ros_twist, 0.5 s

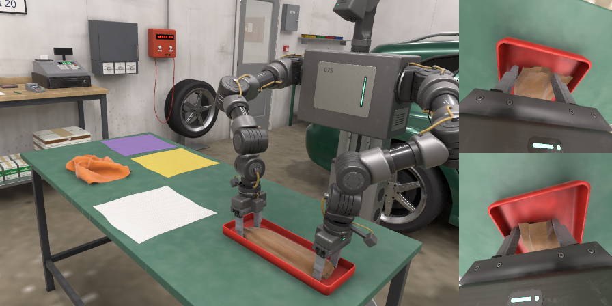R 544 -24 818, 0 7 -100, -100 1 0, 66. L 527 238 818, 0 -9 -100, 100 -1 0, 67. Base. Camera 1288 619 1389, -67 -67 -31, -72 69 5

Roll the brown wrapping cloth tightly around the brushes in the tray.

right_twist: {linear: {x: 0.000, y: 0.000, z: 0.000}, angular: {x: -0.01, y: -0.01, z: 0.00}}
right_gripper: {position: 0.057}
left_twist: {linear: {x: 0.000, y: 0.001, z: 0.001}, angular: {x: 0.02, y: 0.00, z: 0.00}}
left_gripper: {position: 0.060}
cmd_vel: {linear: {x: 0.000, y: 0.000}, angular: {z: 0.000}}
